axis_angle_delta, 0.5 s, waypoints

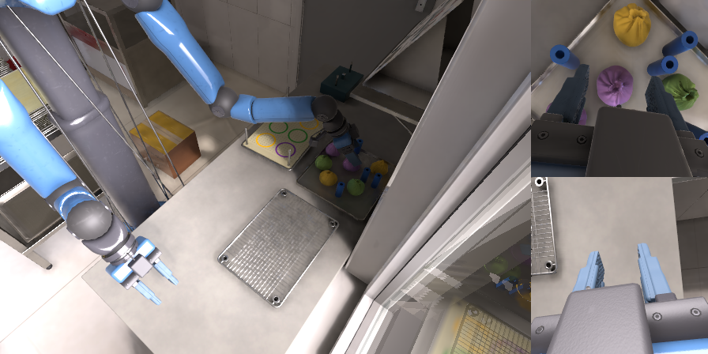R 500 -249 145, 57 1 -82, 0 -100 -1, 42. L 667 433 74, 50 29 -82, 50 -87 0, 68. Base. Camera 821 -302 848, -35 50 -79, 82 57 -1

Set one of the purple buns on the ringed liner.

right position: 0.0 0.0 0.0
left position: 0.0 0.0 -4.7; rotation: -0.06 -0.87 0.49 0.1; gripper: 6.2
base: 0.0 0.0 0.0
